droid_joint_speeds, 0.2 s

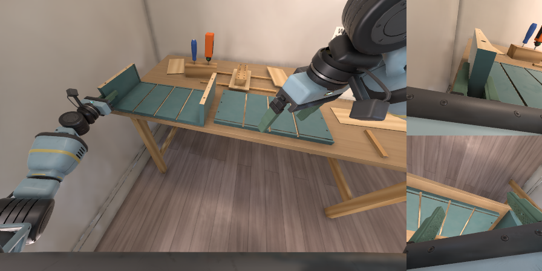R joints 115 42 -52 119 90 -115 52, 467 -196 192, 16 6 -98, -35 94 0, 110. L joints 72 33 -13 62 108 -21 108, 784 424 66, 97 -25 1, -25 -97 0, 18. Torso joints 285. Base. Head 0 50. Camera 227 0 421, 64 0 -77, 0 -100 0

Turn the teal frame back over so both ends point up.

[0.00, 0.00, 0.00, 0.01, 0.01, 0.00, 0.01, 0.00, -0.01, 0.00, 0.08, 0.04, 0.04, -0.01, -0.03, 1.00, 0.000, 0.000, 0.000, 0.00, 0.00, 0.00]
